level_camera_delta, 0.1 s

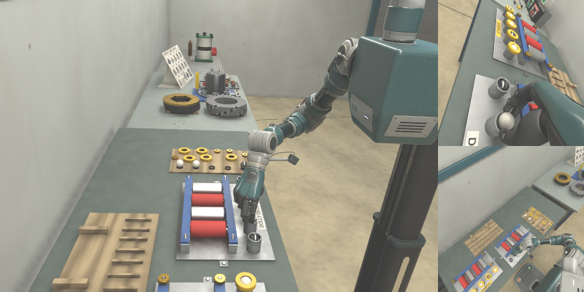R 130 623 860, 0 100 0, -37 0 -93, 25, tips 15 26 125, 24 66 126, 6 66 125, -10 43 56, -22 42 51. Base. Camera 693, 2 42 91, 100 -5 0

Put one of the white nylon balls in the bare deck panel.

R499493501500500500503t500498500i500502500m500502500r500500500l500500500 B500500500
